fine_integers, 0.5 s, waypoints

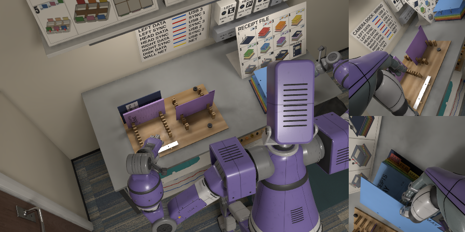R 508 -339 119, 11 99 -9, 9 -10 -99, 0, tips 16 40 123, 23 53 125, 6 52 125, -10 42 56. L 240 420 301, 0 0 -100, -86 51 0, 96, tips 15 12 123, 21 -106 124, 4 -106 125, -13 -107 122. Base. Camera -190 439 1432, 45 -11 -89, -30 -95 -4
50806,-33930,11865,-16601,90,-1629,0,1565,4033,12329,2330,5347,12461,581,5220,12485,-1000,4235,5639,24033,42027,30128,-15616,27248,-27,9600,1506,1203,12307,2109,-10572,12421,397,-10624,12529,-1254,-10690,12155,0,0,0

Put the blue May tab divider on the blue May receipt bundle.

50750,-33855,10828,-16593,103,-1621,0,1662,5301,11847,2202,4810,12238,620,4698,12160,-997,4197,5661,24018,41991,30103,-15711,27206,-59,9600,1502,1199,12308,2111,-10567,12423,397,-10621,12530,-1255,-10690,12154,10,-27,0
